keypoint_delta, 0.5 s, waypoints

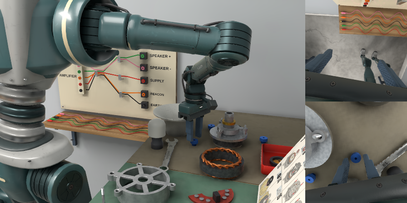R 132 445 986, 0 100 0, -72 0 -69, 35. L -448 230 1414, 0 100 0, 86 0 -51, 110. Base. Camera 481, 0 31 95, 100 2 0

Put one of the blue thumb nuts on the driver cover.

R501517501500500501500500500 L500500500 B500500500
